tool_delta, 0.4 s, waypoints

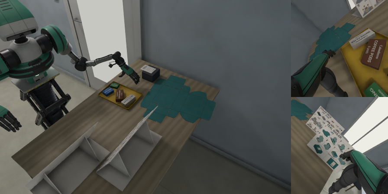R -686 796 661, 8 100 -4, 91 -9 -41, 96, tips 15 -12 123, 21 104 125, 4 107 125, -13 107 122, -27 102 104. L -154 1048 1300, -1 100 0, -85 -1 52, 96, tips 15 37 107, 21 -130 107, 4 -130 108, -13 -131 105, -31 -125 83. Base. Camera 1931, -1 69 73, 100 1 0

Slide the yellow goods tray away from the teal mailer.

R500500500500499500499t500500500i500502500l499503498 L493494559501499498500t500500500i500500500m500500500r500500500l500501501 B500500500
